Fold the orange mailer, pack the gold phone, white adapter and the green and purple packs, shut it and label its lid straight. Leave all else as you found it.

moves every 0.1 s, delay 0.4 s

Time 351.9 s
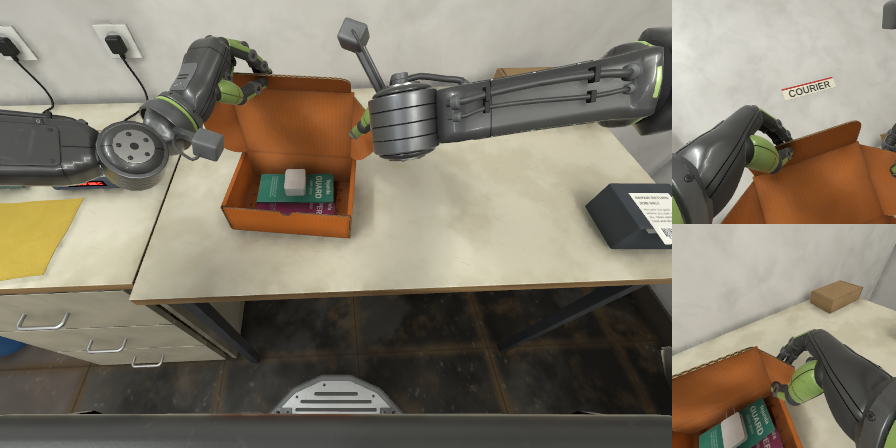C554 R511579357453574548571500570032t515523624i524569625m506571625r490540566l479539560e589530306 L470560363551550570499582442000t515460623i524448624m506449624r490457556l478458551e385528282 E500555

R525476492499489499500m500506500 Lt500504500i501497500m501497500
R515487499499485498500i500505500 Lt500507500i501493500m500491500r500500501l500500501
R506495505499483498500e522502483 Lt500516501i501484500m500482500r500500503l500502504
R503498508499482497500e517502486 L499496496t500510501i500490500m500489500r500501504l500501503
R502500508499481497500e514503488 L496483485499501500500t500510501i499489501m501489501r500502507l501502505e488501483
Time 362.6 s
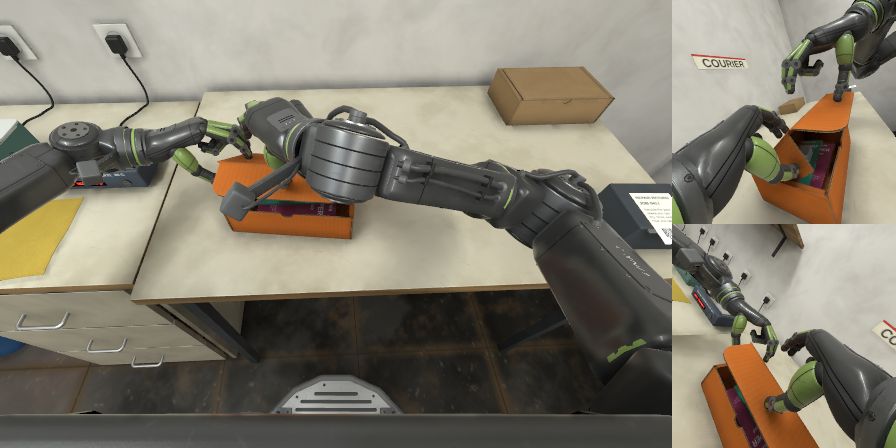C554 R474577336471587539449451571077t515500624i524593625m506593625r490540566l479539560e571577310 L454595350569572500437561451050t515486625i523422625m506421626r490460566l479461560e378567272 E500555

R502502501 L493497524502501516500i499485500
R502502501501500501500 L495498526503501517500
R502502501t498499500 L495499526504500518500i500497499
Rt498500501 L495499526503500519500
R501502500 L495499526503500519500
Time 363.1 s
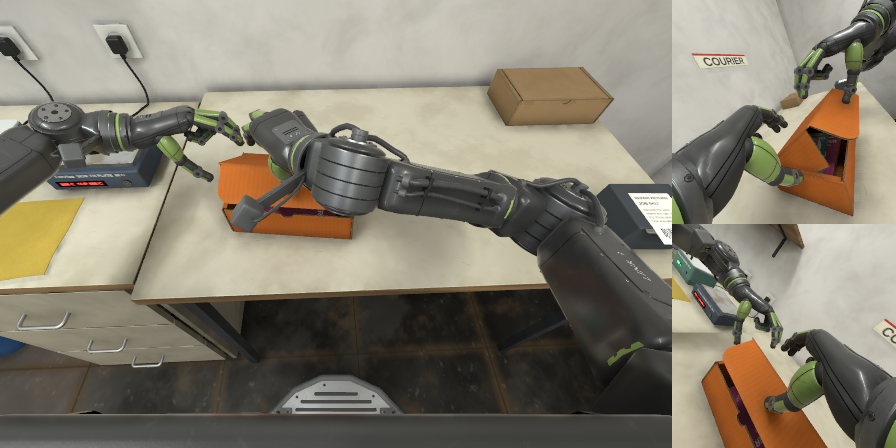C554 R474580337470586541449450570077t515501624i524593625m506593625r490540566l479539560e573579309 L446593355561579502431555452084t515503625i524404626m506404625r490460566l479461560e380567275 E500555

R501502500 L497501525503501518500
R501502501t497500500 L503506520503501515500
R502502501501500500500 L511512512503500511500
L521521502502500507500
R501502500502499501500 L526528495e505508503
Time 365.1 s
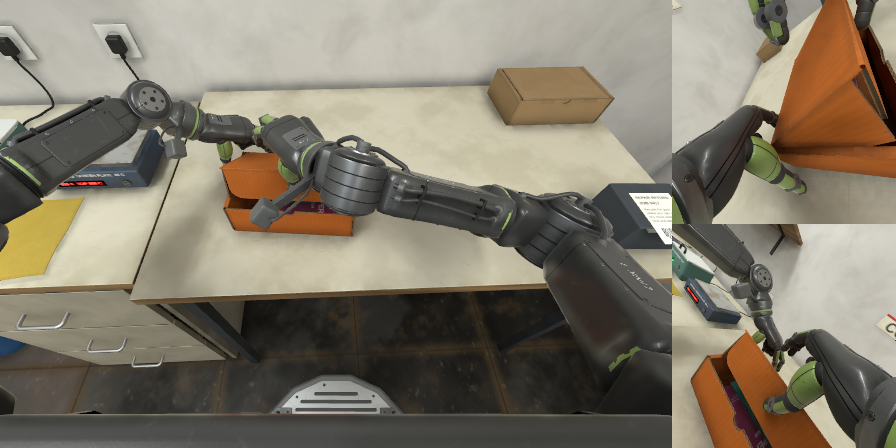C554 R474587345468584543450447568080t516498624i524593625m506593625r490540566l479539560e576583306 L453615372516598508412518456096t515510624i523395625m506396626r490460566l479461560e393565293 E500555

R502508500501498501500t496506501
R503515499500497500500t497507501 Li503501500
R503517498498497498500
R502517498497498497500e502500499
R501516496497499498500e501501499 Li502500500
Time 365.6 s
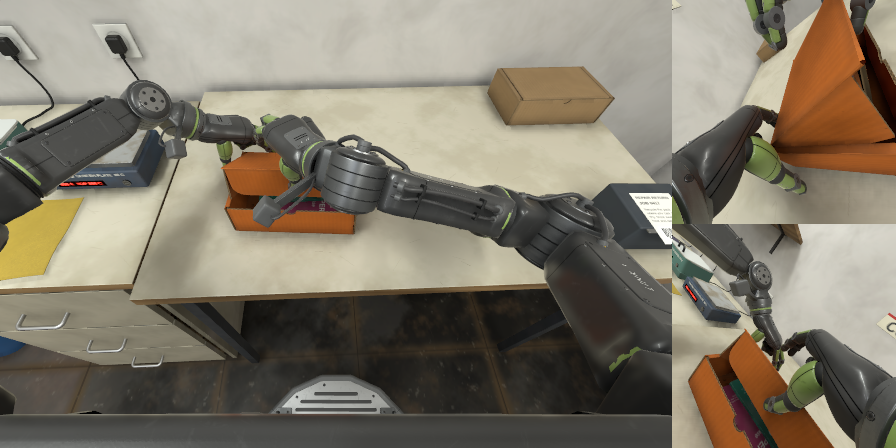C554 R475588345468584543450446568079t515498624i524593625m506593625r490540566l479539560e576583305 L453615372516598508412518456096t515510624i523394624m506396626r490460566l479461560e393565293 E500555

R501514494497500497500
R504511495493500494500t498501499
R506507498488500491500
R507505499486500489500t498501499i500497501
R506505499485500488500t498501500i500495501 Li501501500
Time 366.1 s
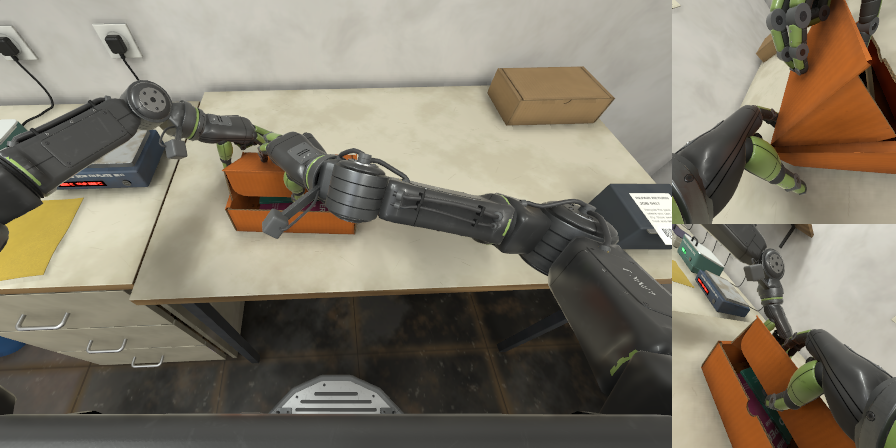C554 R475597344470587538446451569075t514503625i524593625m506593625r490540566l479539560e578585303 L454615372516598508412518456096t515510624i524396624m506396626r490460566l479461560e393565293 E500555

R504506498484501487500t498500500i499494501
R502506498484501487500t498499500i499493502 Li501502500
R501505499484500487500t498500500i498492502m500497501e480480511 Li501504501
R501504499485500489500m500496501 Li500504501
R502502498491500493500i499495501 Li500505502
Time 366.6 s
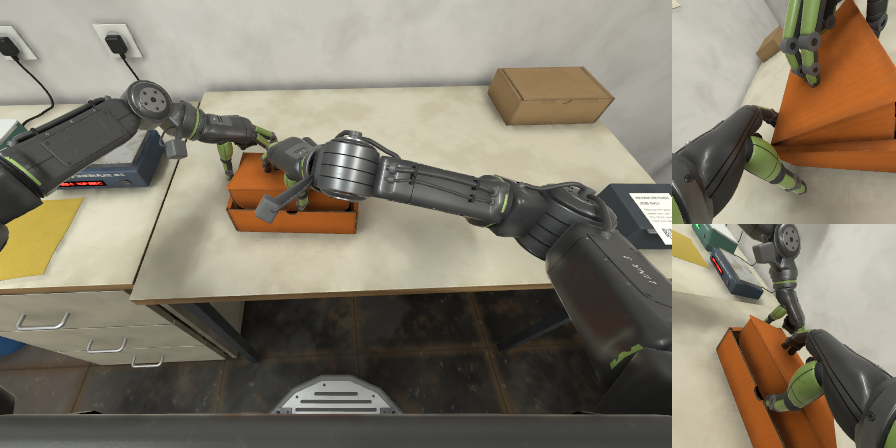C554 R477600342483596521440473575078t515503624i525598625m506595625r490540566l479539560e575579308 L454615372516598508412518456096t515510624i524395624m506396626r490460566l479461560e393565293 E500555

R501500497t501500500i500499499m500498500 Li500506502
Li500507502
Ri500501499 Li500507502
Rt501500500i500502500 Li499505501
hold
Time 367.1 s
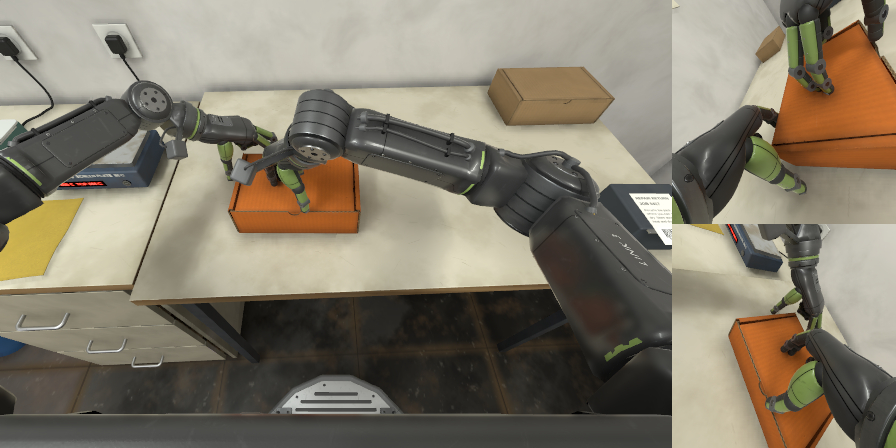C555 R477603341501600498438502579077t513501624i523591626m506594625r490540566l479539560e567571312 L454615372516598507412518457096t515510624i524399625m506396626r490460566l479461560e394565293 E500555

R501500499
R501502499
R501505499
R501507499
R501508498m500501501
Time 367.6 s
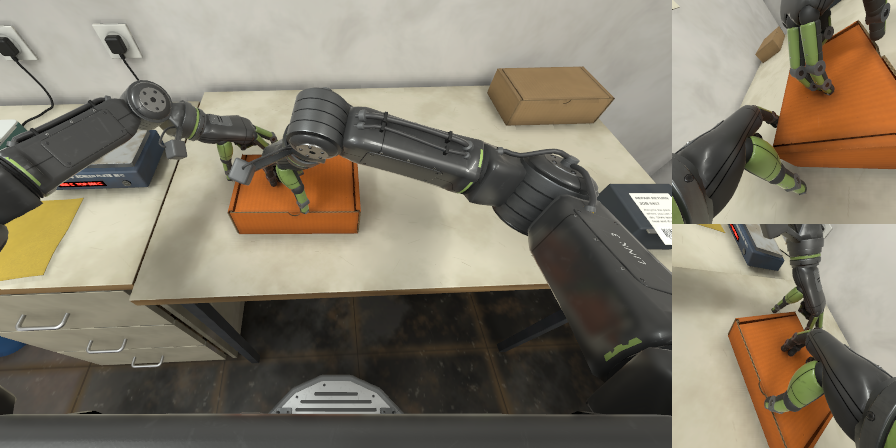C554 R477603341502600498438503578077t515500624i523593625m506593625r490540566l479539560e566571312 L454615372516598508412518457094t515510624i523406627m506396626r490460566l479461560e393565293 E500555

R501499499500500500500 Li501500500
R501499499499500499500i501501500m500502501
hold
Li501500500
hold
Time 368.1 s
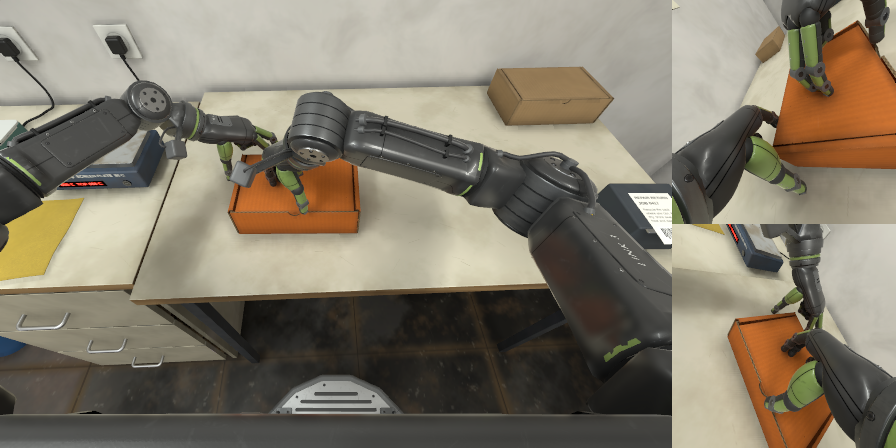C554 R477603341501600499438501578077t515500624i523593625m506592625r490540566l479539560e566572312 L453615372516598508412517457094t515510624i522406627m506396626r490460566l479461560e393565293 E500555

Rm501502500
R503497499t500507500i500494500m501495500 L501496499
R510486500500501500500t500513500i500488500m500488500 L499486502
R521475502502502501500t500513500i500488500 L497473504i500499500
R537479503505502503500t500512500i500489500m500488500 L498459502i500494499
R550491504508503504500t500510500i500488500m500488500 L499453497500500501500t500491501i500498499m500505500
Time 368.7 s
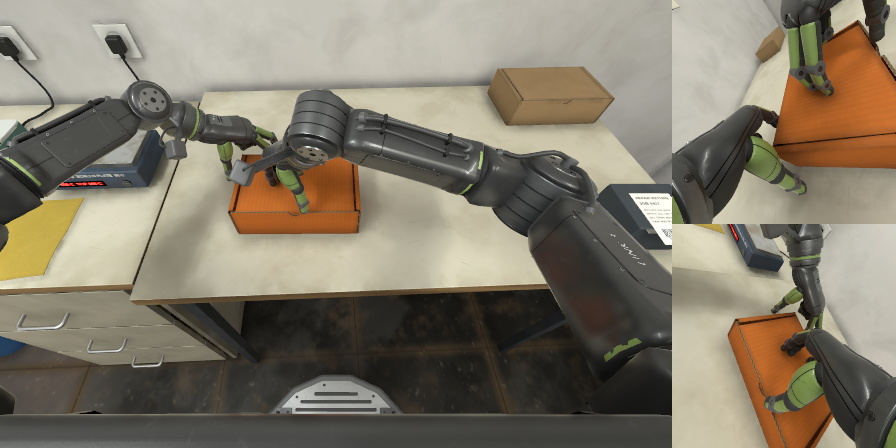C554 R477603341501600499438502578077t515501624i524593625m506593625r490540566l479539560e567572312 L454615372516598508412518457095t515510624i523405627m506396626r490460566l479461560e393565293 E500555

R557499505509504504500t500509500i500488500m500488500 L493464482499501503500t500485501i500507499m500511500
R557501505509504504500t500508500i500494500m500495500 L484480465498503504500m500511499e477485478
R556500505509504504500t500502500i500496500m500496500 L477490455498504505500t500490500i500508499m500511500
R556500505509504504500t500503500e553500463 L475493451498504505500t500490500i500509500m500512500
R557500506510504504500i499497500 L476495451497504505500t500488500i500510500m500512501
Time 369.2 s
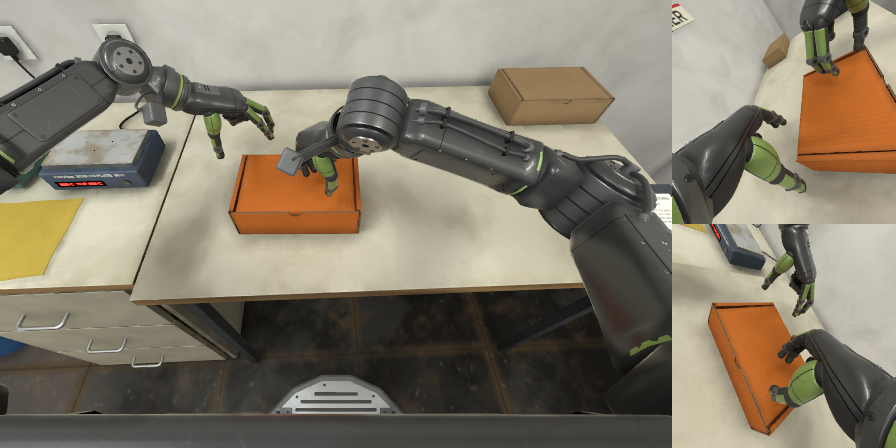C554 R494596343497600507442493581041t515518624i524575626m506574625r490540566l479539560e581570309 L452598372515599508411517457090t515506624i524403626m506398626r490460566l479461560e392559293 E500555

R557501506510504504500t501508499i499494499m500495499r500500498l500500498 L477495451497504506500t500490500i500511500m500512500
R557501506509504504500t500501500i500499500m500499500r499500500l499500500 L477495452497504506500t500491500i500511500m500512500
R557501506509504504500i500501500m500501500r500500501l500500501 L478494455497504505500t500498499i500502499m500503499
R557501506509504504500r500500501l500500501 L486496471498502503500t501485497i499507499m500508498r500499498l500500498
R557501506510504504500 Lt500499500i500502500m500502500r500499500l500499500
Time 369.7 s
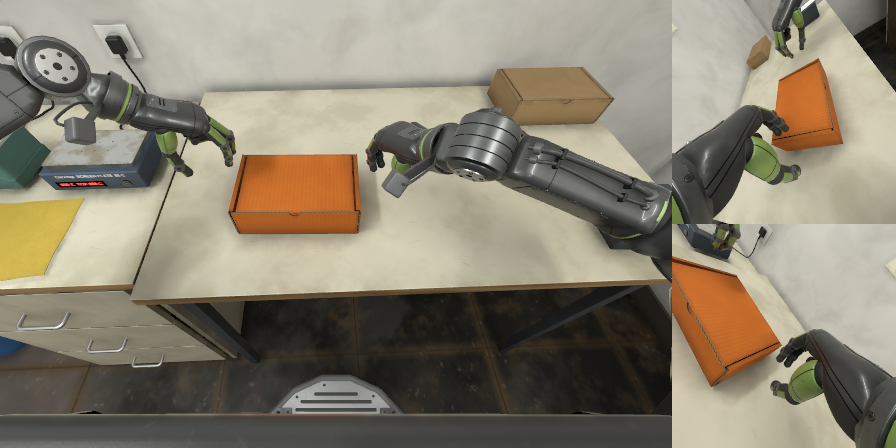C554 R524596348491596525449474582029t515524624i524568626m506568625r490540566l479539560e609572291 L440594348506600503408507462054t515487625i524419626m506417626r490460566l479461560e379553278 E500555

R557501507510504504500 L500500499t501488498i499509499m500508499r500500499l500500499
R557501506509504505500 Lt500504501i500499500m500499501r500500501l500500501
R557500506510504505500 Li500499500m500499500
R552499505509504504500 Lt499506501
R532499502506503502500
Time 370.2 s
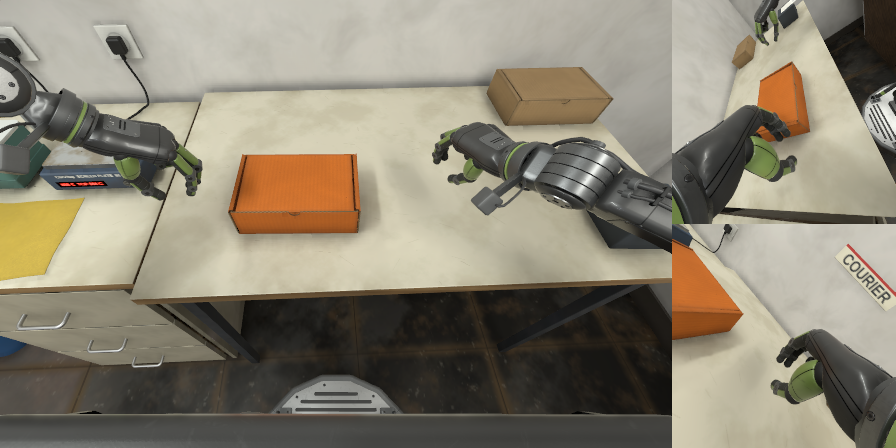C554 R554597353486590542458456579028t515525624i523568625m506569625r490540566l478539560e628567266 L432592333500600501406500466033t515476624i523428625m506428625r490459565l479461559e372551264 E500555

hold
R500499500
hold
hold
hold
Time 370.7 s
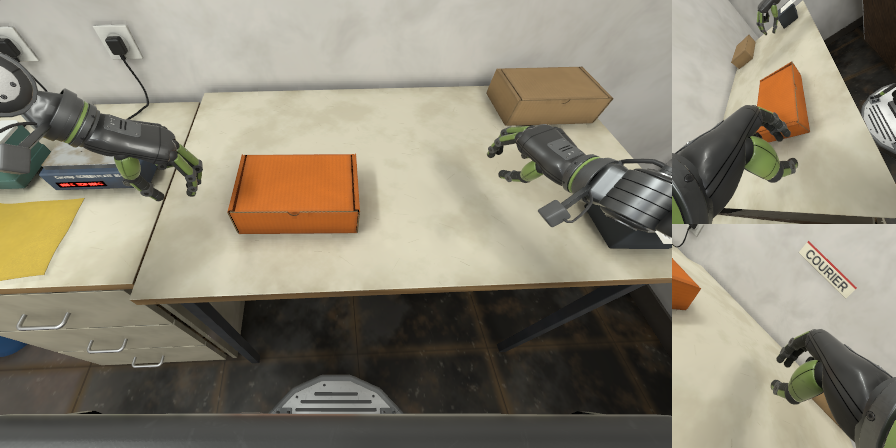C554 R577597356483582555466443575028t515525624i523568625m506569625r490540566l478539560e634558249 L432592333500600500406500466036t515479624i523428625m506428625r490460566l479461559e371551264 E500555

hold
L500499500
hold
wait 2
B497502497
B486508487
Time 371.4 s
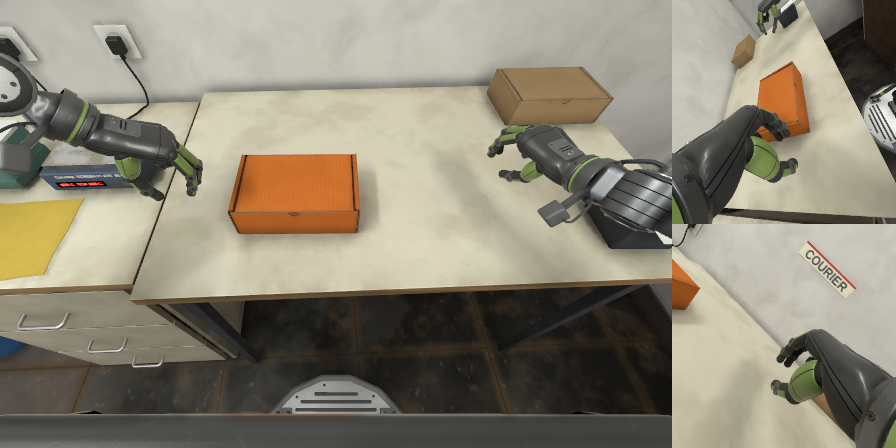C554 R577597356484582555466443575028t515525624i523568625m506569625r490540566l478539560e634558249 L432592334500600500406500466036t515479624i523428625m506428625r490460566l479461559e372551265 E500555

B473516473
B461524461
B455528455
B453529454
B458526459
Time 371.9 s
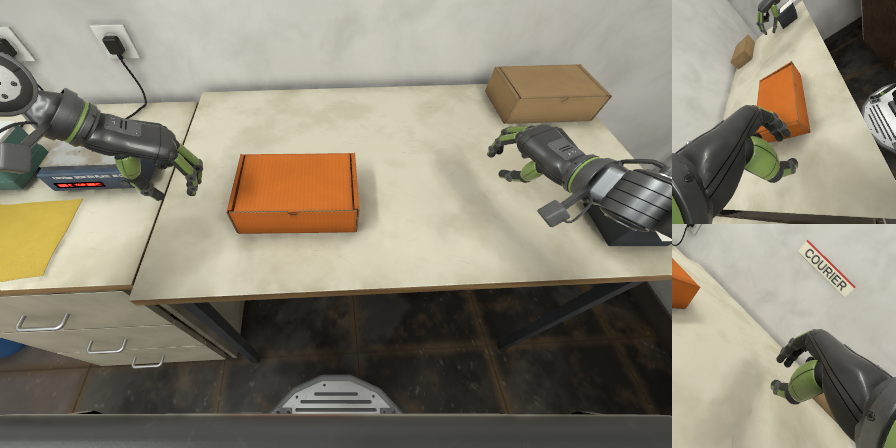C555 R576598356483582554466443575028t515525624i523568625m506569625r490540566l478539560e633558247 L432593333500600500406500466036t515479624i523428625m506428625r490460566l479461559e371551262 E500555

B468520468
B482511481
hold
hold
hold
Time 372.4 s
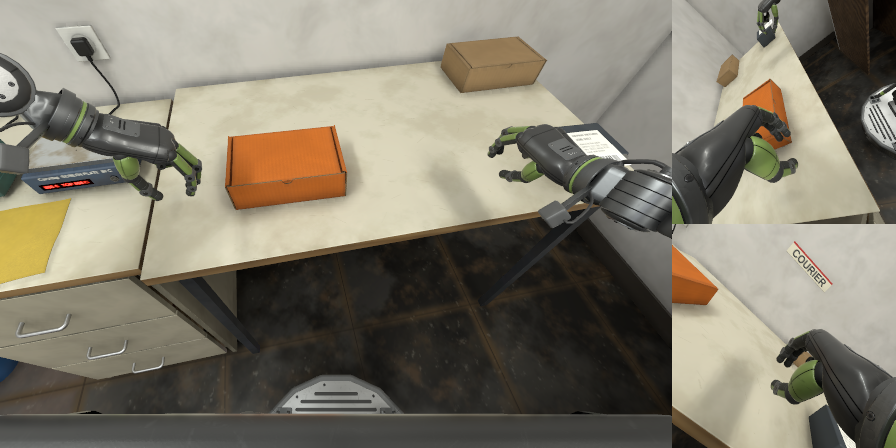C554 R577596357484582555466443575028t515525624i523568625m506569625r490540566l478539560e634558248 L432592334500600501406501466036t515479624i523428625m506428625r490460566l479461559e372552267 E500555

hold
hold
hold
hold
hold
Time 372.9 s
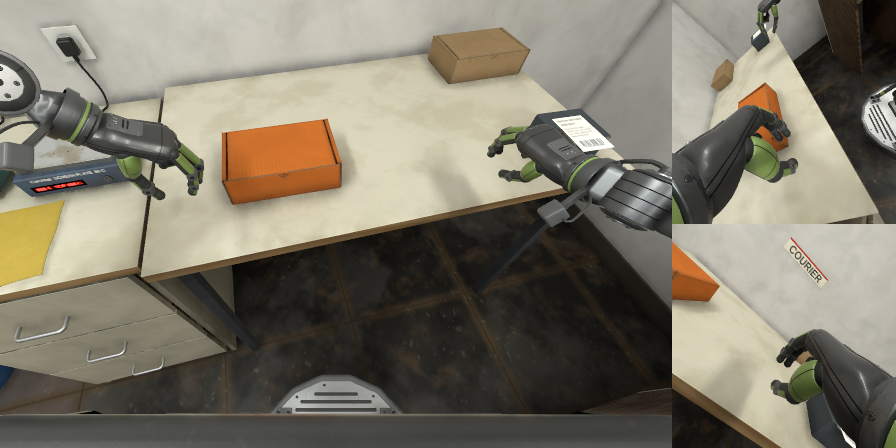C555 R577598356483582555466443575028t515525624i523568625m506569625r490540566l478539560e633558248 L432592333500600500406500466036t515479624i523428625m506428625r490460566l479461559e371551264 E500555

hold
hold
R511499500502501501500
R523499501505502502500
R528499502505502502500
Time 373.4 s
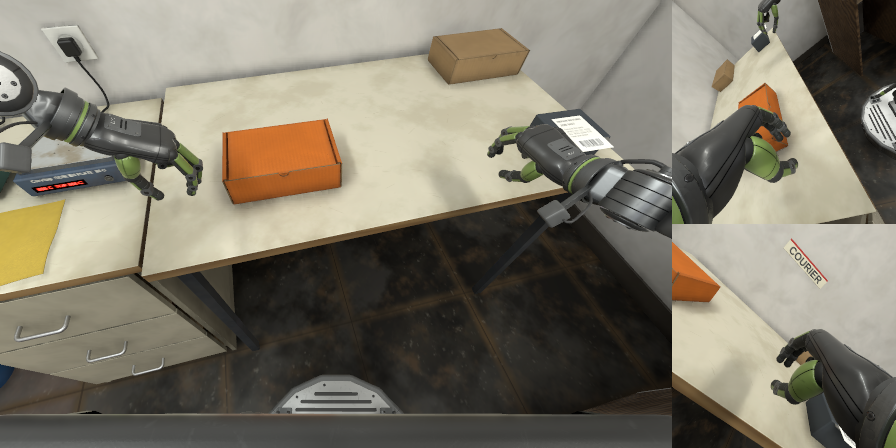C554 R577597356484582555466443575028t515525624i523568625m506569625r490540566l478539560e634558249 L432592334500600500406500466036t515479624i523428625m506428625r490460566l479461559e372551265 E500555

R526500502505501502500
R524500503505501502500
R523501502504502502500
R524500502504502502500
R526500502505502502500
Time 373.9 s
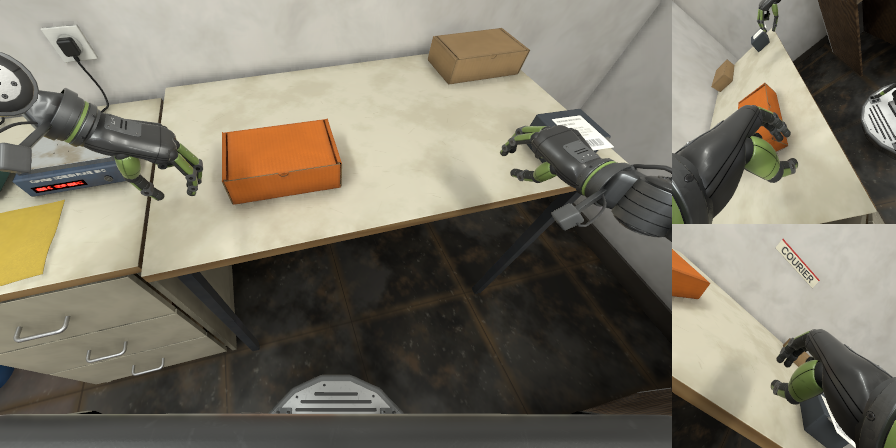C554 R586597358483578560469438572028t515525624i523568625m506569625r490540566l478539560e634558245 L432592333500600500406500466036t515479624i523428625m506428625r490460566l479461559e372551265 E500555

R535500504507503503500
R545501505508503504500
R550502504509504504500
R551502505509504504500
R551502505509504504500
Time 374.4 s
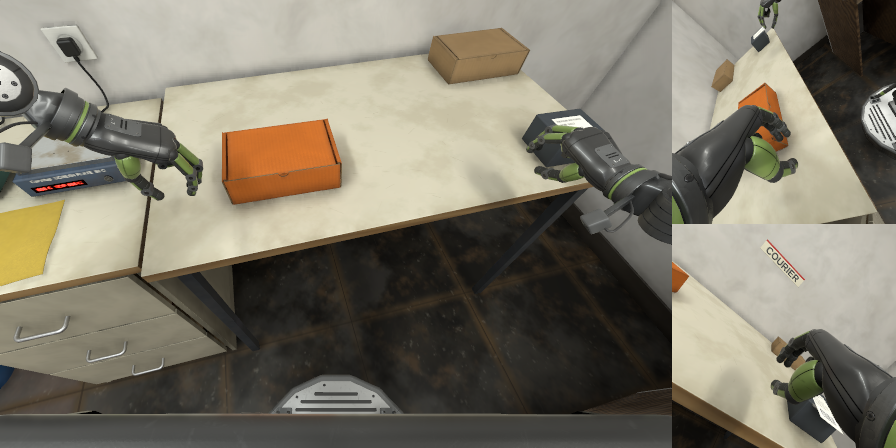C554 R598598359482573566473432569028t515525624i523568625m506569625r490540566l478539560e633565240 L432592333500600500406500466036t515479624i523428625m506428625r490460566l479461559e372551265 E500555

R550501506510504504500e486528515
R550501506509504504500e486524521
R547501506508504503500e489516526
R529500503505503502500
R510499500502501501500
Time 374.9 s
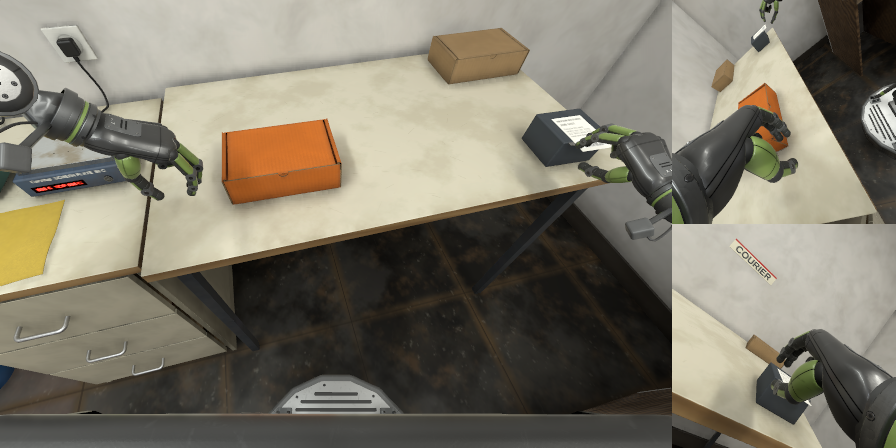C554 R627599364482559579484419557028t515525624i523568625m506569625r490540566l478539560e626585241 L432592334500600500406500466036t515479624i523428625m506428625r490460566l479461559e372551265 E500555

hold
hold
hold
hold
hold
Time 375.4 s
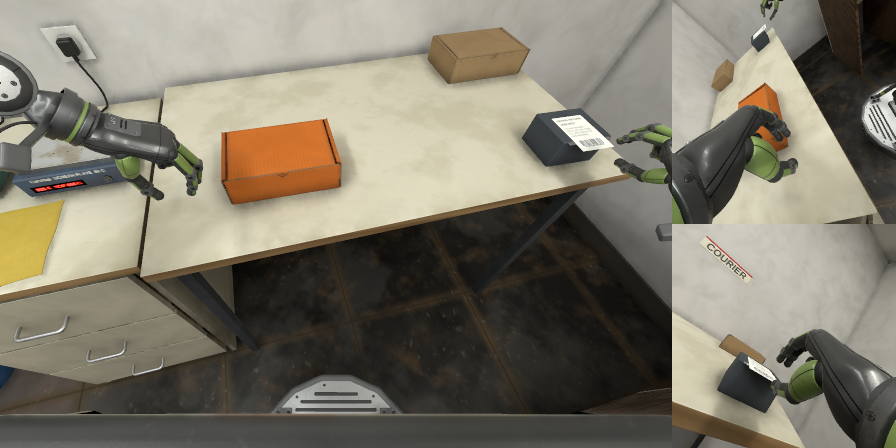C554 R643599366483550585490413549028t515525624i523568625m506569625r490540566l478539560e623589248 L432592333500600500406500466036t515479624i523428625m506428625r490460566l479461559e371551264 E500555

hold
R499498499
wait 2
R497507508
R495515518t500504500i500496500m500496500
R494516521t500505499i500498499m500498499
R494510519t500504500i500497500m500496500
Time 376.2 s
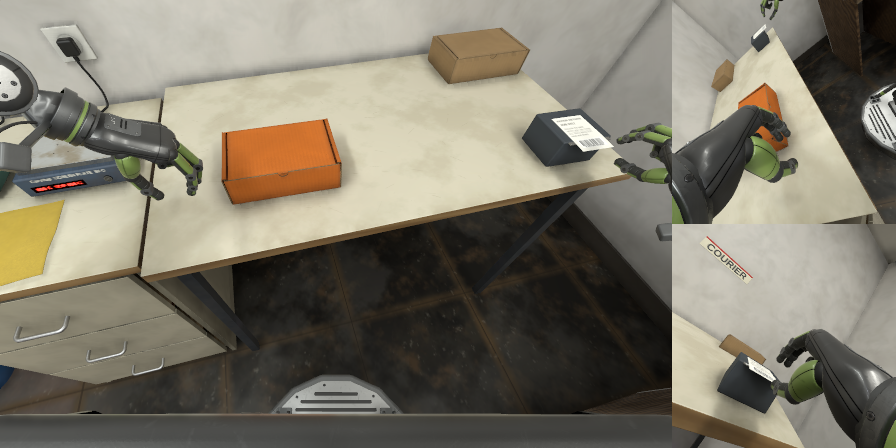C554 R643599366483550585490414549028t515525624i523568625m506569625r490540566l478539560e623589248 L432592333500600500406500466036t515479624i523428625m506428625r490460566l479461559e372551265 E500555

R495505516t500503500m500499500
R496502514t500500501m500498500
R498500508t500503499i500499499
Rt500499500i500499500
R500498499
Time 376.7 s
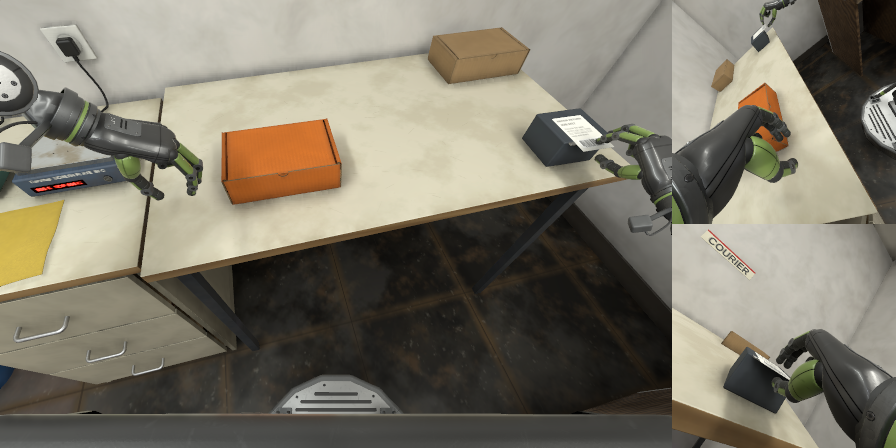C554 R641605375483550585490413549021t515529624i523565625m506565625r490540566l478539560e619591258 L432592333500600500406500466036t515479624i523428625m506428625r490460566l479461559e372551264 E500555

Rt500503500i500497500m500496500
Rt500504500i500495500
Rm500496500
Rt500504500i500496500m500496500
Ri500495500m500496500
Rt500504500i500495500m500496500
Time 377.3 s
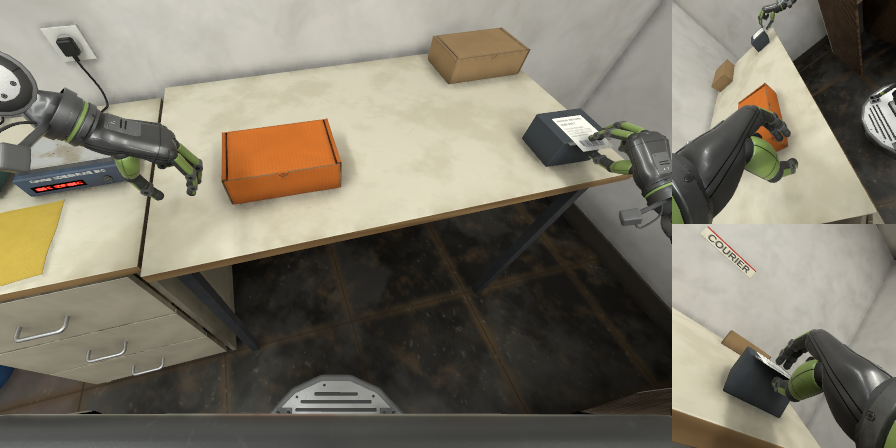C554 R640606379483550585490413549018t515530624i523563625m506563625r490540566l478539560e617591263 L432592333500600500406500466036t515479624i523428625m506428625r490460566l479461559e372551264 E500555

Rt500504500i500495500m500496500
Rt500504500i500495500m500496500
Rt500499500i500500499m500496500
Rt500502499i500498499m500500499
Rt500507498i499496499m500498499r500500499l500500499
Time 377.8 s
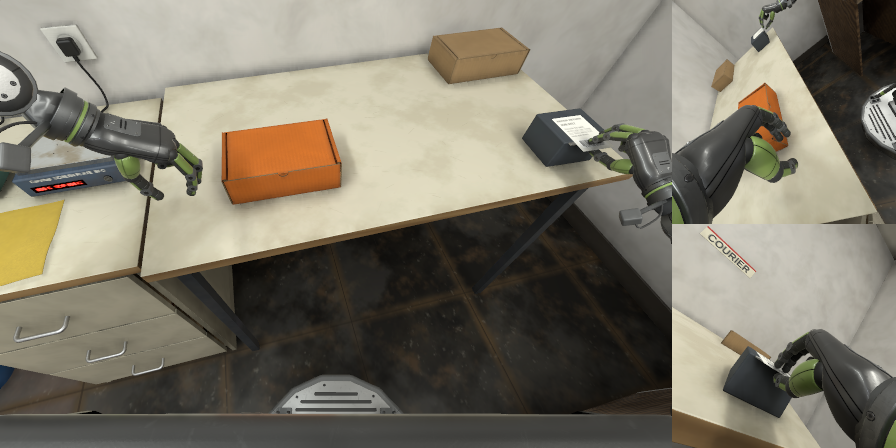C554 R640606379483550585490413549005t515536624i524556625m506557625r490540566l478539560e617591263 L432592333500600500406500466036t515479624i523428625m506428625r490460566l479461559e372551264 E500555

Rt501512497i499495499m500497498r500500497l501500497
Rt501512496i498494498m500495498
Ri498493497r500500497l501501497
Rt501508497m499494497r500500497l501501497
hold
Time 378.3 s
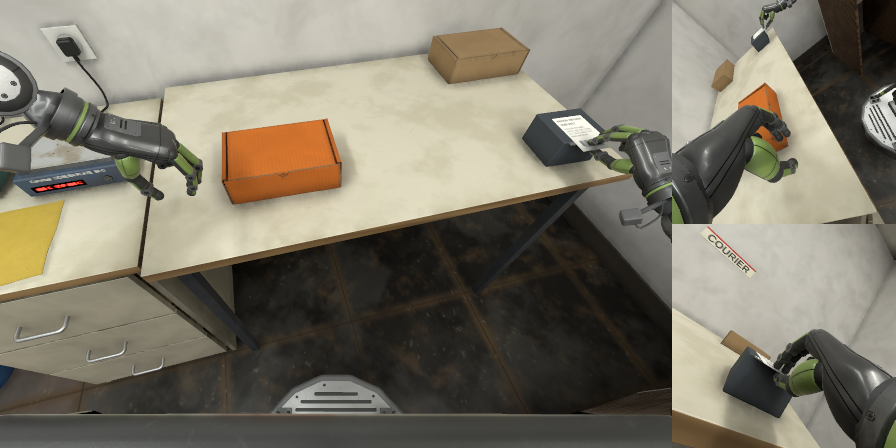C554 R640606379483550585490413549002t515537624i524554626m506555625r490540566l478539559e617591263 L432592333500600500406500466036t515479624i523428625m506428625r490460566l479461559e372551264 E500555

Rr500500497l500500498
R499500499r500500497l500500498
R499497499
R500493499r500501498l500501498
R500490498
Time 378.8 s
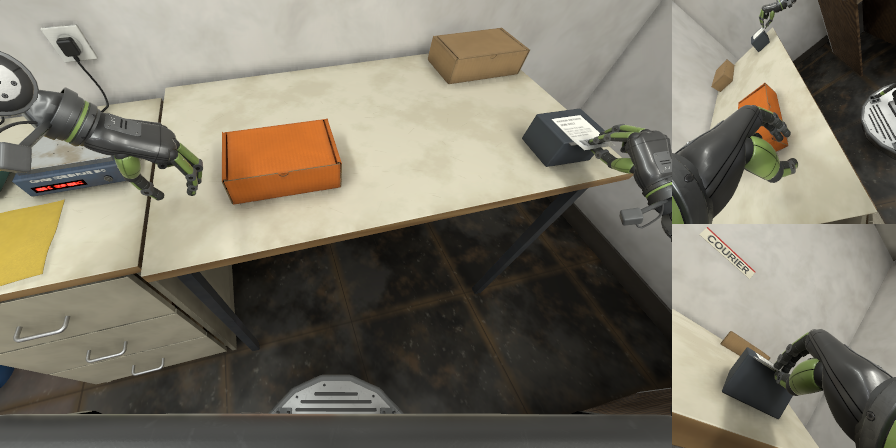C554 R640605379483550585490413549000t515540624i523554626m506554625r490540561l479540555e617591263 L432592334500600500406500466036t515479624i523428625m506428625r490460566l479461559e372551265 E500555

R500487498
R500482499t501508497r499501499l500501499
R500477501
R499474502
R499472501r500501499
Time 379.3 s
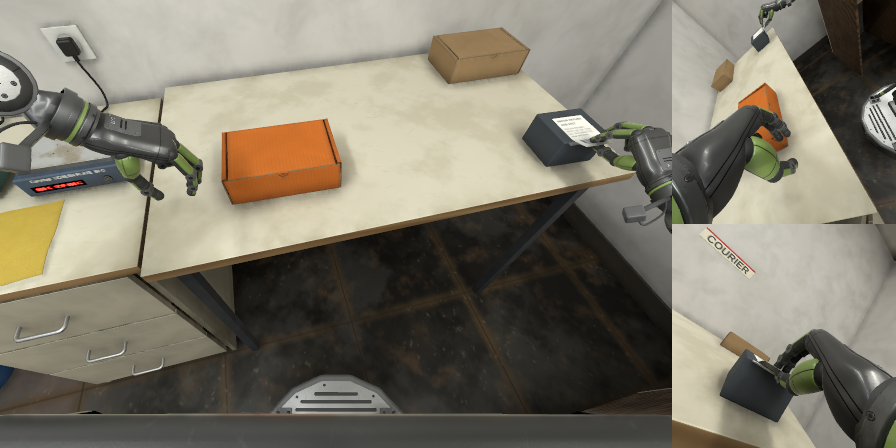C554 R640603378483550585490414549000t515541623i523553625m506553624r490541558l479541552e618590262 L432592333500600500406500466036t515479624i523428625m506428625r490460566l479461559e372551264 E500555

R499470499
R496468497501500500500
R486473497
R473481497501500500500
R459490497
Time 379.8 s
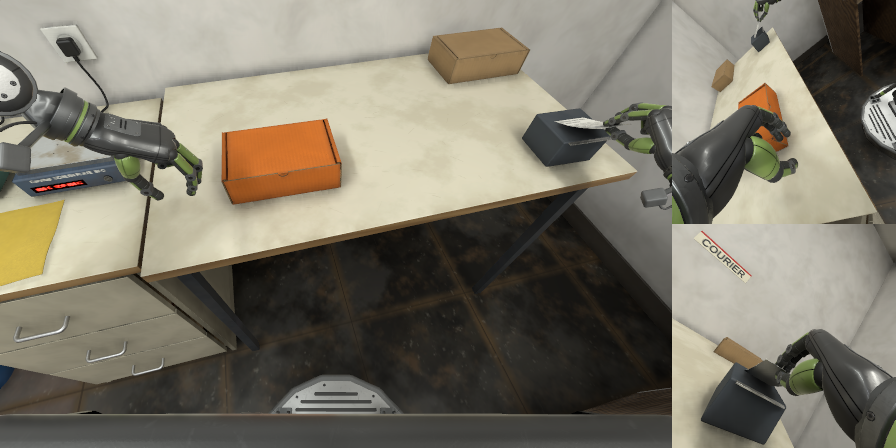C554 R640592379483550585490414549000t515541623i523552625m506553624r490542557l478542551e622586260 L432592333500600500406500466036t515479624i523428625m506428625r490460566l479461559e372551264 E500555

R450496497502500500500
R445499498
R444500498502499501500
R444499497
R445500497501499500500
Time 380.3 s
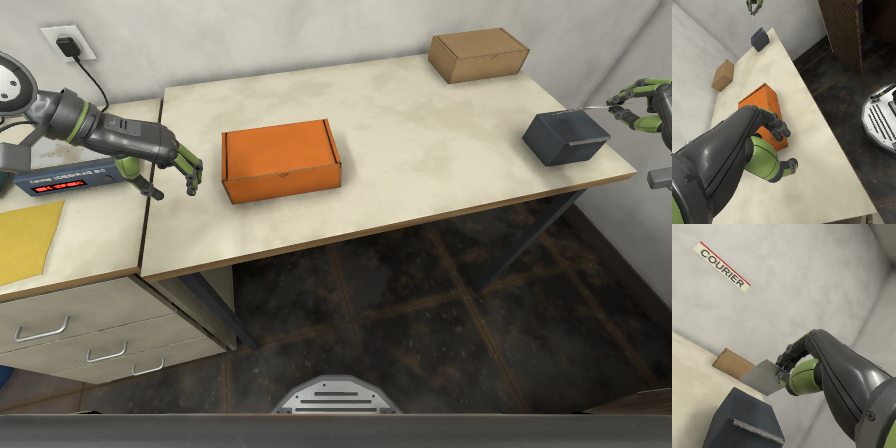C554 R629581378483550585490413549000t515541623i523552625m506553624r490542556l478542551e626582253 L432592333500600500406500466036t515479624i523428625m506428625r490460566l479461559e371551264 E500555

R444499497
R444499497502500500500
R445499497
R445500498501499500500e488511514
R445499498501499500500e487510516
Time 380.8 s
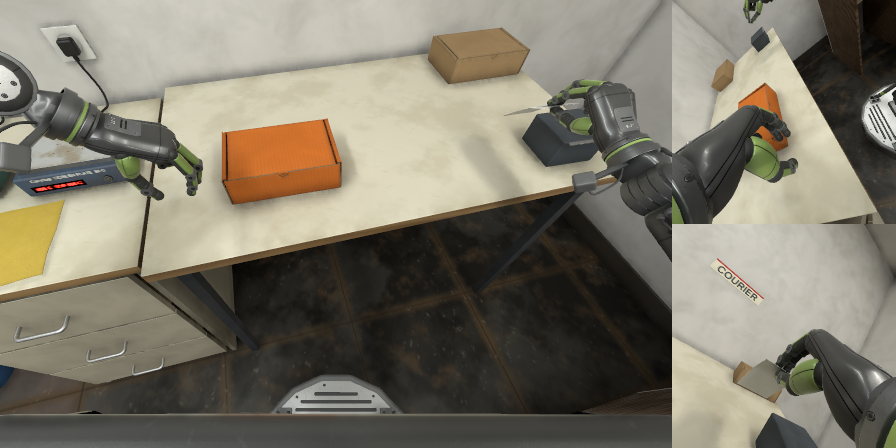C554 R597581377482547586490412546000t515541623i523552625m506553624r490542556l478542551e622590251 L432592333500600500406500466036t515479624i523428625m506428625r490460566l479461559e372551264 E500555

R445500497502499500500e483514518
R444500496e478518519
R445500497501500500500e474519520
R446499497501500500500e470519520
R445500497501499500500e467519520
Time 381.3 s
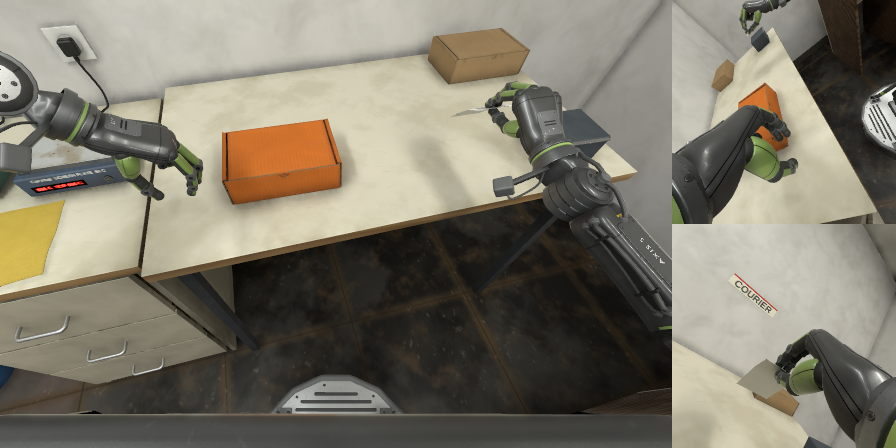C554 R571581376482545587491411544000t515541623i523552625m506553624r490542556l478542551e617596257 L432592333500600500406500466036t515479624i523428625m506428625r490460566l479461559e372551264 E500555

R445500496501499500500e463519519
R445500496502500500500e460518518
R445499496502500500500
R445499497501499500500
R445499497501499500500
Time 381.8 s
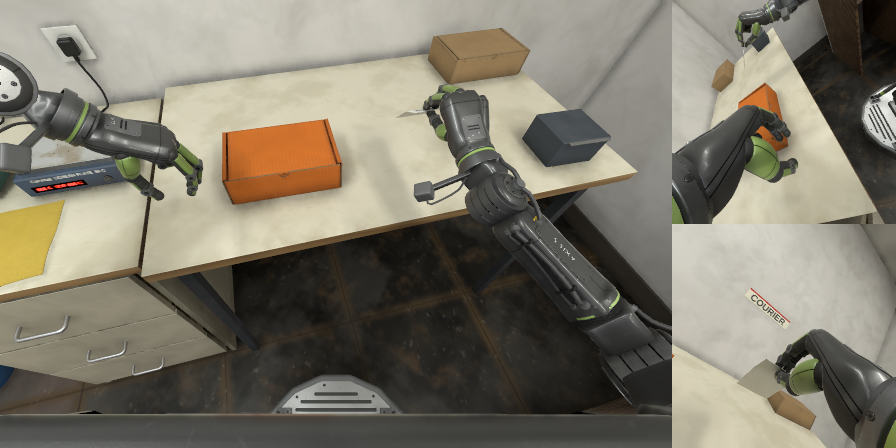C554 R539581374481543588491410542000t515541623i523552625m506553624r490542556l478542551e598608269 L432592333500600500406500466036t515479624i523428625m506428625r490460566l479461559e372551264 E500555

R446499496502499500500e453509511
R446500496t500507498r500501499e454506509
R446499496502500501500e453503508
R447499496
R447499496e455498506
